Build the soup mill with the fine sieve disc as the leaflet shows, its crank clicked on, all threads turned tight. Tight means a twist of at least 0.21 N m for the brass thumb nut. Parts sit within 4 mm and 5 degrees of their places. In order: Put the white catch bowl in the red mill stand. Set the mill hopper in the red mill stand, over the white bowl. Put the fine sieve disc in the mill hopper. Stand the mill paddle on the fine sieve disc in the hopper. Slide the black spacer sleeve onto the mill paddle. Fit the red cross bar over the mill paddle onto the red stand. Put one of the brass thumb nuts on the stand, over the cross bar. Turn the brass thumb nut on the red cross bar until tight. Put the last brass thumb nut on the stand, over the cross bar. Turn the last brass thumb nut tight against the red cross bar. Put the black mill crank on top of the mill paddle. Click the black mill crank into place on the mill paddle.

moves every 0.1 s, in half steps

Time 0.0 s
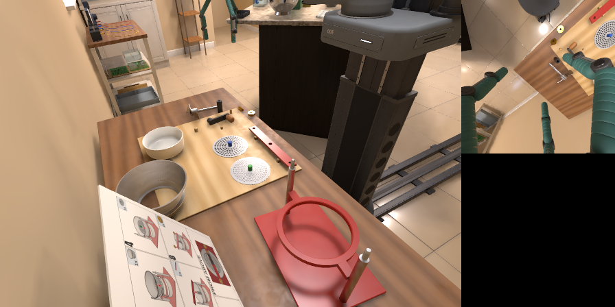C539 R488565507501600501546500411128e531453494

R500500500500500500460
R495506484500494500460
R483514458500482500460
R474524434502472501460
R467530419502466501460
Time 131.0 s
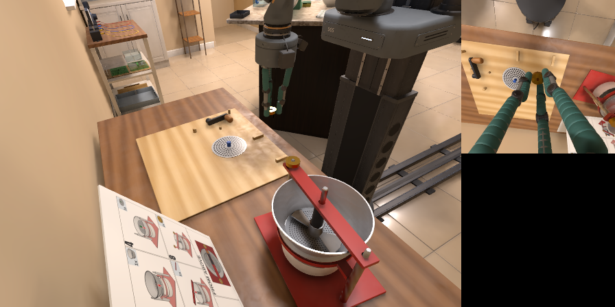C539 R521591412497600502598504479027e535459415

R520476408498468499500e548488458
R525472387496460499500e551488450
R526478393496462499500e542496456
R521480399497464498500e535500461
R517478401498462499500e534504463
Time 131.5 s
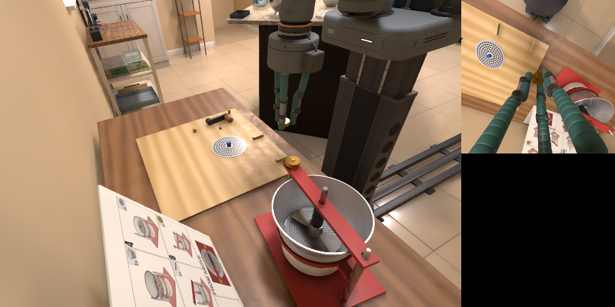C539 R527585385497600500599503512027e548458402

R520478401497462500500
R521478399497464500500
R521478399497466500500
R520478398497468500500
R520480398497470500500
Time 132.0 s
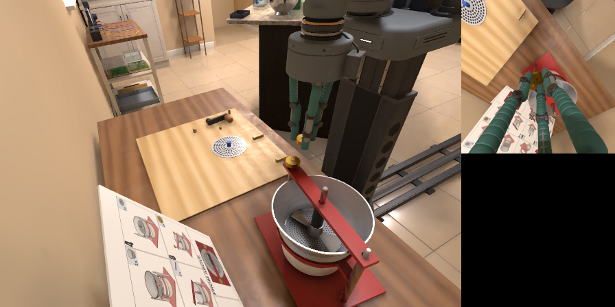C539 R532578357497600499590503544027e555461392

R521480396496470499500
R520482398497468500500
R518484397496466502500
R518490400496464502500
R518492404496464502500
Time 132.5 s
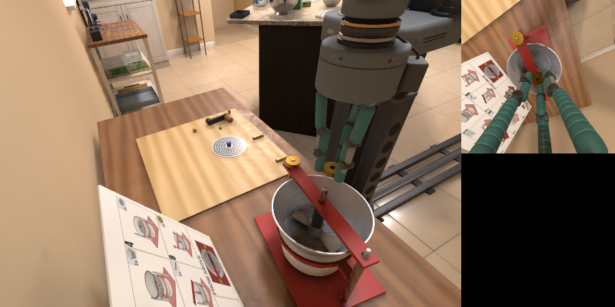C539 R538574329498600497571504570027e559470378

R515496415496464502500
R513500421494464501500
R513506421494466501500
R513512421496470502500
R514516433496476502500
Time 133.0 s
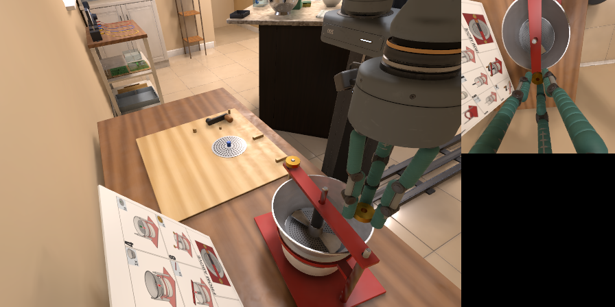C539 R542575307498600495545505589027e561488366

R507520456496480502500
R501516478497484500500
R499506492
hold
hold
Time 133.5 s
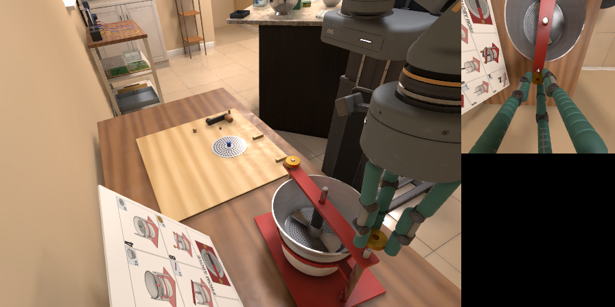C539 R543579301498600493535507593027e561498362

hold
hold
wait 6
R498512499
R496522499
R496524499
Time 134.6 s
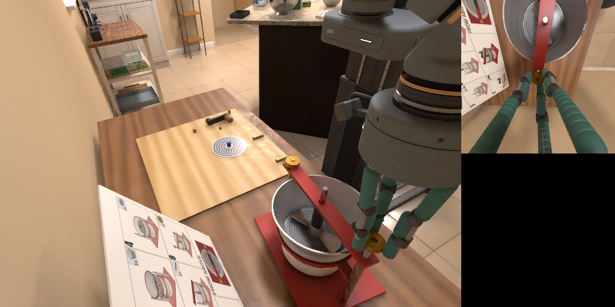C539 R543581301498600494535507593027e561499362

R498518499499500502500
R500520500
R500520500
R500514500
hold
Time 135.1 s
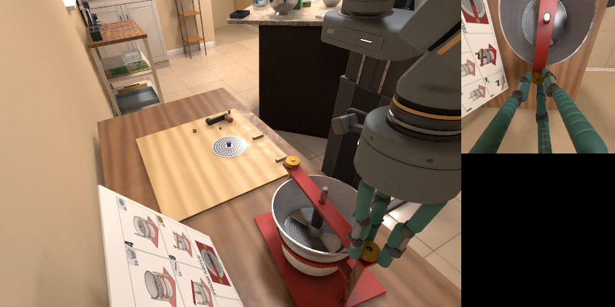C539 R543586301498600493535507593027e561500361

hold
R498502499500544497507
R498502499500588493500
R497502500499604492500
R497504500499604492500
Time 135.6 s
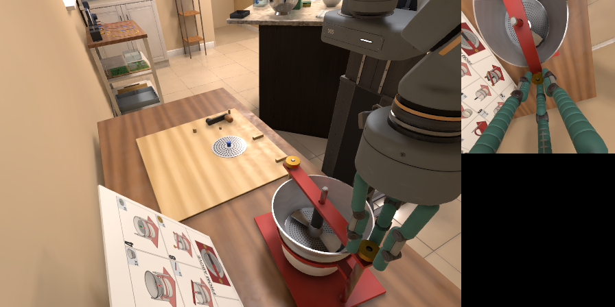C539 R543586301497600494577506563028e562501361

R497502500499604492500
R497502500499606492500
R499504502499606492500e511508495
R499504502499604492500
R499504502499604492500
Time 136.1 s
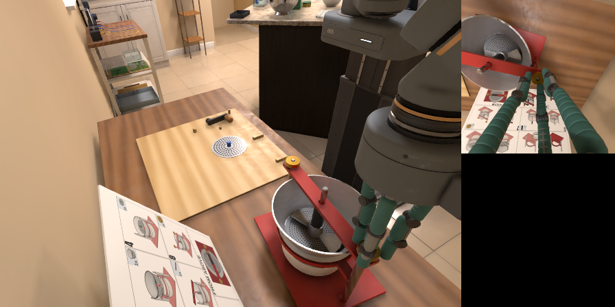C539 R543586300498600494595500469028e564503360

R499504502499604492500
R499504502499604492500
R499504502499604492500
R499504502499604492500e507520500
R499504502499604492500
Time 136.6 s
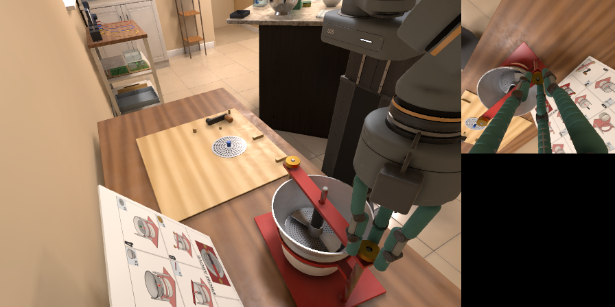C539 R543586300498600494526494404028e566506360

R499504502499604492500
R500502503499604492500
R502502501499604492500e506526499
R502502501501606491500
R500502500501604491500
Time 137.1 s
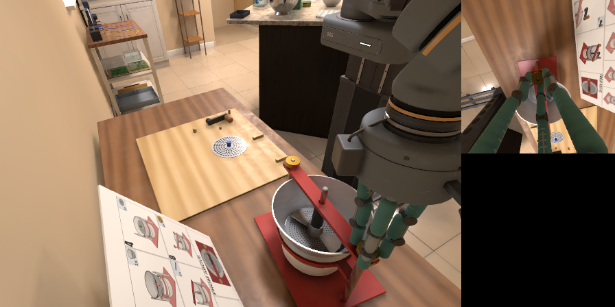C539 R542586301499600493433494426028e567512360

R500502500499604492500
R500502500497604493500e509506501
R501502498499604492500
R501500498499604492500e503502500
R500502500499588492510
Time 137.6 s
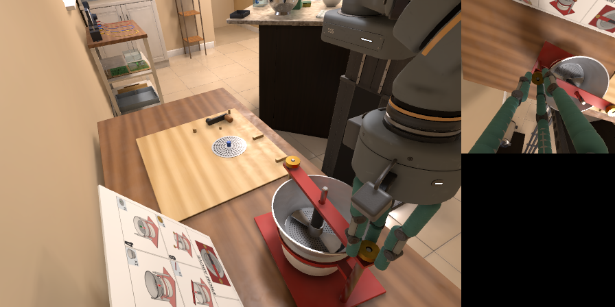C539 R543586301498600493401499516028e568514360

R498500499500512497508
R498500499502434504500
R500500500501398508500
R500500500500392507500
R503498500500390507500
